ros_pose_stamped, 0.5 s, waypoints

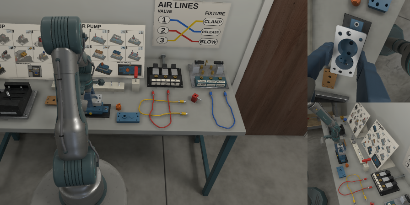R 453 176 937, 1 -1 -100, -95 -30 -1, 59. Camera -329 -312 1928, 66 14 -73, 27 -96 6
pose: {position: {x: 0.4530, y: 0.1762, z: 0.9372}, orientation: {x: 0.806, y: -0.592, z: 0.005, w: 0.001}}
gripper: {position: 0.0592}

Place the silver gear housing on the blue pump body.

pose: {position: {x: 0.4528, y: 0.1760, z: 0.9243}, orientation: {x: 0.806, y: -0.592, z: 0.006, w: 0.000}}
gripper: {position: 0.0494}
